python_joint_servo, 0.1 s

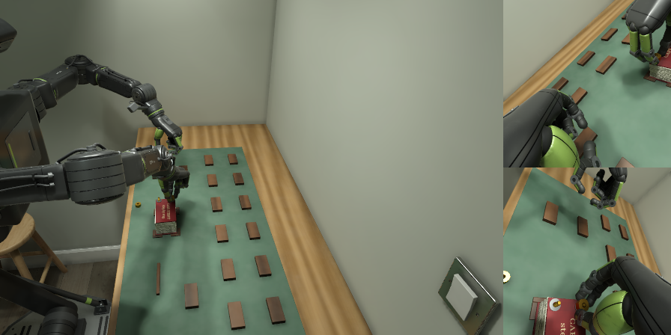R joints 107 20 -119 103 88 -29 20, 447 44 898, 0 -1 -100, 42 91 -1, 8, tips 14 34 124, 24 58 125, 6 58 125, -10 43 56, -22 42 51. L joints 96 76 -101 117 90 -46 18, 439 251 924, -9 -19 -98, -89 45 0, 9, tips 18 -30 107, 18 -64 108, 7 -43 74, -10 -40 66, -21 -39 59. Torso joints 378. Base. Camera 482 -882 1587, 19 82 -53, 98 -19 6
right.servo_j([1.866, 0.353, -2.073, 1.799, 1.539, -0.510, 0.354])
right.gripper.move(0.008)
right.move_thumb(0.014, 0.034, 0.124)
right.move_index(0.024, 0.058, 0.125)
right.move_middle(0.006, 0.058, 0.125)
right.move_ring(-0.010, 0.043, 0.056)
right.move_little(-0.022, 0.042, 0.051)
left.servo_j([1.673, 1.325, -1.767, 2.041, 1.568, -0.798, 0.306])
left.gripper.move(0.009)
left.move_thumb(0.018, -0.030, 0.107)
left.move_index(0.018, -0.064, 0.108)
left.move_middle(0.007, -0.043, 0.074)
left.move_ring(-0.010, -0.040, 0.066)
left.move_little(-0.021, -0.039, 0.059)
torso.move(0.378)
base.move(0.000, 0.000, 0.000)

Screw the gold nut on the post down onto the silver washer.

right.servo_j([1.789, 0.363, -1.975, 1.877, 1.164, -0.709, 0.884])
right.gripper.move(0.000)
right.move_thumb(0.017, 0.048, 0.120)
right.move_index(0.023, 0.051, 0.123)
right.move_middle(0.006, 0.052, 0.123)
left.servo_j([1.669, 1.325, -1.770, 2.042, 1.562, -0.792, 0.307])
left.move_little(-0.021, -0.040, 0.059)
torso.move(0.380)
